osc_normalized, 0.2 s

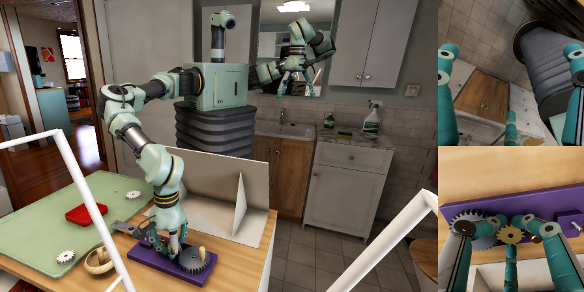R 482 -513 51, 0 0 -100, -99 17 0, 31, tips 0 -15 146, 10 5 146, -38 22 147. L 359 134 405, 0 0 -100, 0 -100 0, 142, tips 0 82 147, 71 -41 147, -71 -41 147. Base. Camera 942 -725 526, -73 59 -34, 62 78 2

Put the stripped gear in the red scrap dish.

[0.001, 0.001, 0.097, 0.000, 0.000, 0.000, 0.78, 0.000, 0.000, 0.000, 0.000, 0.000, 0.000, 0.000, 0.000, 0.000, 0.000, 0.000, 0.000, 0.000, 0.000, 0.000, -1.00, 0.000, 0.000, 0.000, 0.000, 0.000, 0.000, 0.000, 0.000, 0.000, 0.000, 0.000, 0.000]
